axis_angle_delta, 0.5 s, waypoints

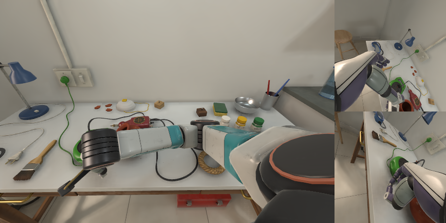R 475 -83 782, 1 -5 -100, 100 9 1, 0, tips 18 36 104, 19 57 104, 7 33 70, -8 29 64, -17 31 56. L 546 70 1144, 24 -80 -56, -75 -52 41, 93, tips 15 10 122, 21 -103 119, 4 -105 123, -13 -106 119, -28 -102 98. Camera 139 -63 1201, 57 -59 -57, -72 -70 0

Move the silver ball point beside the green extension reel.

right position: -0.2 0.0 -1.2; rotation: 0.97 -0.21 -0.07 0.1; thumb: 0.0 0.5 -0.4; index: 0.1 -0.8 -0.5; middle: 0.0 0.0 0.0; ring: 0.0 0.0 -0.1; little: 0.1 0.0 0.0
left position: 0.0 0.0 0.0
